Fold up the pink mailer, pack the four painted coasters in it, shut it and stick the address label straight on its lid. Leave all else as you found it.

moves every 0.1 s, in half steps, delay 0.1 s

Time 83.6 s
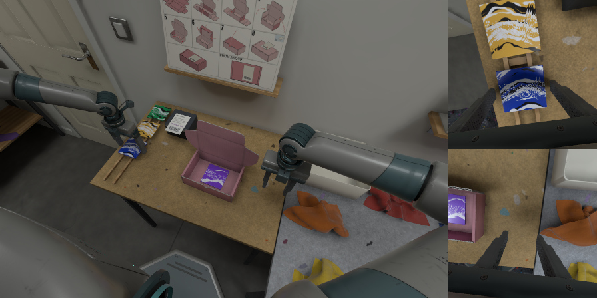C554 R544663327500600500592500461060e597566264 L395692389500600500593500464117e326579359

L500502496500500500469
hold
hold
L498500496
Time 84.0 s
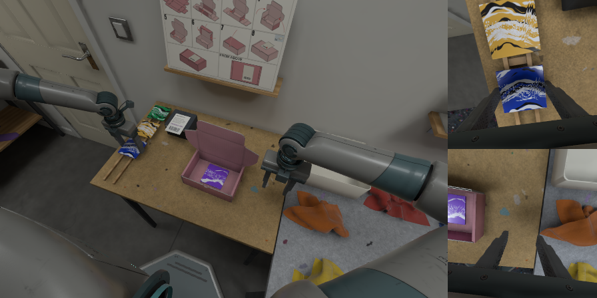C554 R544663327500600500592500461060e597566264 L395692389500600500593500464095e326580359

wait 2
L498488496
L497466495
L498432490
L495400485
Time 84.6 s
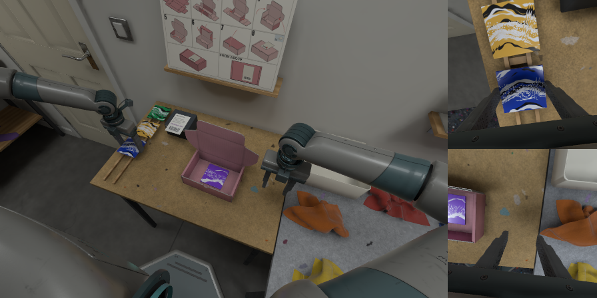C554 R544663327500600500592500461060e597566264 L395689389500600500593500464095e325579358

L496402486e496458502
L495436489
hold
L498496496
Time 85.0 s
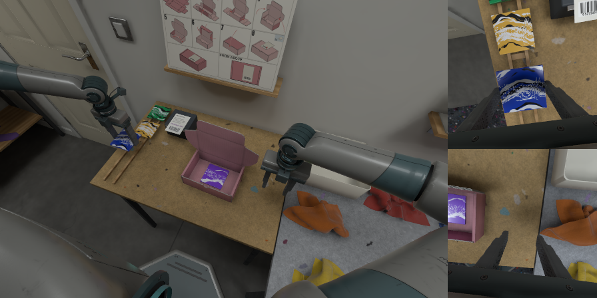C554 R544662327500600500592500461060e597566264 L394674387500600500593500464095e320571356

hold
hold
L550496479
L600492465
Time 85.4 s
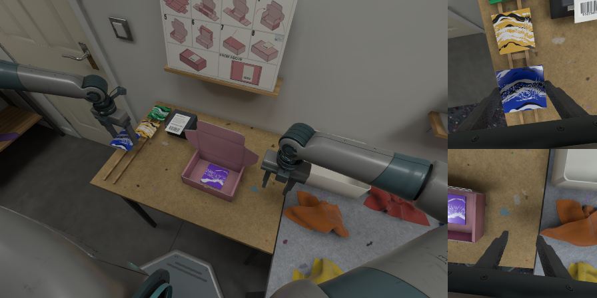C554 R544663327500600500592500461060e597566264 L395674387500600500594500465095e320571356

L642490450e629514575
L652490447500502500500e642512573
L652490447
L649490446500504500500
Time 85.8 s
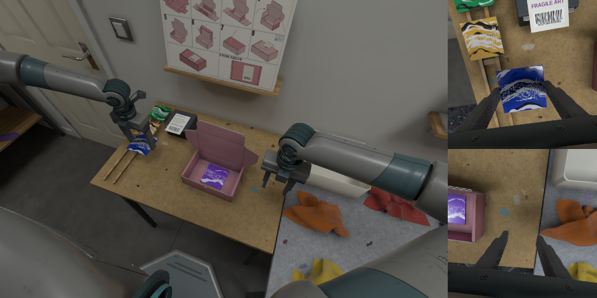C554 R544663327500600500592500461060e597566264 L414673381500600500593500464095e335572365

L647490445
L648492445e657516540
L648496445499502498500e657518529
L650498444e659518519
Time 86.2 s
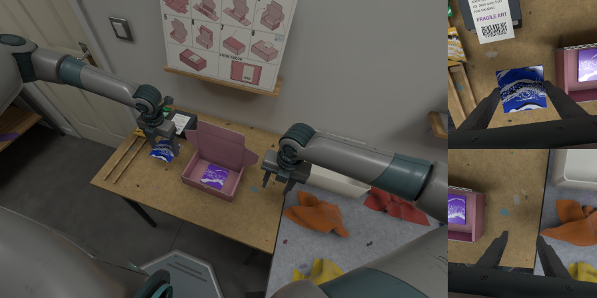C554 R544663327500600500592500461060e597566264 L440671372499600500593501463095e360574373

L649500442e658522508
R498502496 L647502441502502499500
L645504442
L639510444501502497500
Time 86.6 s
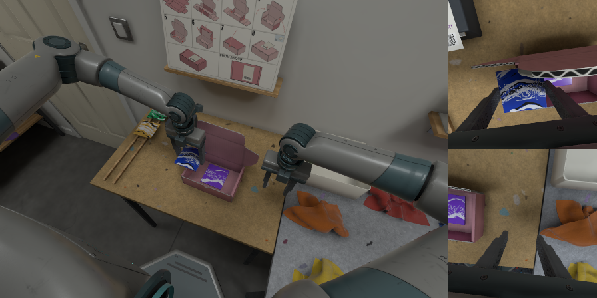C554 R544663327500600500592500461060e597566264 L467671363499600499593500462095e387576376

L615538453501502497500
L582570468e592560471
L543590484e558568473
L515590495e532564479
